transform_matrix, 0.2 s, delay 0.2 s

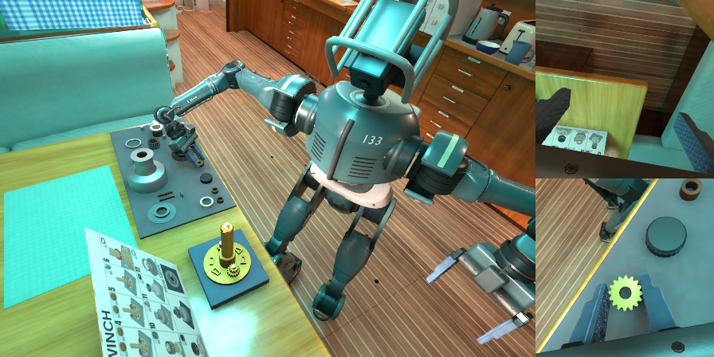R 183 -499 38, -19 54 -82, 94 34 0, 33. L 317 358 253, 29 -18 -94, 50 86 -1, 110. Base. Camera 751 174 772, -62 -39 -68, -60 80 9
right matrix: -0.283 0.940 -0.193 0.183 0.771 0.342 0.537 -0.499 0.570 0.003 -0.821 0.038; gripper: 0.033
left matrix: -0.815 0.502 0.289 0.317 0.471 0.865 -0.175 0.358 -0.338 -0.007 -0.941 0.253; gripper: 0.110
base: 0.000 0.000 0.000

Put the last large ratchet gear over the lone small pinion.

right matrix: -0.150 0.984 -0.093 0.232 0.805 0.177 0.567 -0.428 0.575 0.010 -0.818 0.088; gripper: 0.001
